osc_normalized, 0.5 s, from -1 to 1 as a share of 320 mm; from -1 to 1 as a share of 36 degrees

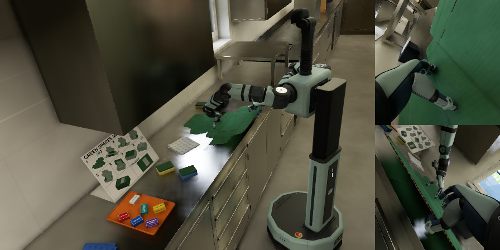R 386 70 985, 30 32 -90, 62 65 44, 29, tips 13 11 91, 13 68 91, 5 37 62, -8 34 55. L 581 237 913, 2 -2 -100, -41 91 -3, 81, tips 13 13 102, 17 -90 104, 4 -90 104, -11 -92 101. Base. Camera -848 1483 1975, 72 -50 -48, -62 -77 -14

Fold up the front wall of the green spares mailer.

[0.164, 0.060, 0.247, -0.070, 0.044, -0.003, 0.31, 0.000, 0.000, 0.000, 0.000, 0.000, 0.000, 0.000, 0.000, 0.000, 0.000, 0.000, 0.000, 0.000, 0.001, 0.000, 0.000, 0.000, 0.000, -1.00, 0.000, -0.006, 0.001, 0.000, 0.000, 0.000, 0.000, 0.000, 0.000, 0.000, 0.000, 0.000, 0.000, 0.000, 0.000]
